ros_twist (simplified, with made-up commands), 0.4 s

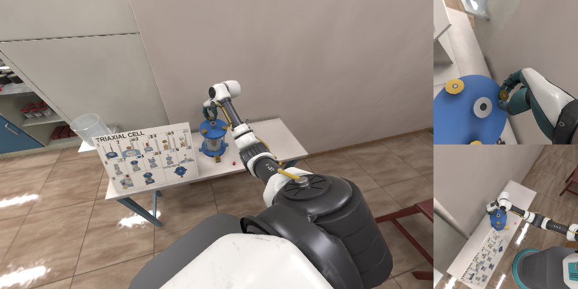R 589 -389 189, 0 -2 -100, 95 31 -1, 24, tips 15 27 125, 24 67 126, 6 66 126, -10 40 66, -22 39 59. Base. Head -35 50. Camera 58 -50 714, 52 -37 -77, -58 -81 0

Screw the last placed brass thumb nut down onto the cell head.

twist: {linear: {x: 0.000, y: 0.002, z: 0.000}, angular: {x: 0.01, y: 0.01, z: 0.51}}
gripper: {position: 0.020}
thumb: {thumb_x: 0.001, thumb_y: 0.003, thumb_z: -0.002}
index: {index_x: 0.000, index_y: 0.000, index_z: 0.000}
middle: {middle_x: 0.000, middle_y: 0.000, middle_z: 0.000}
ring: {ring_x: 0.000, ring_y: 0.000, ring_z: 0.000}
little: {little_x: 0.000, little_y: 0.000, little_z: 0.000}
cmd_vel: {linear: {x: 0.000, y: 0.000}, angular: {z: 0.000}}
head: {pan: 0.00, tilt: 0.00}
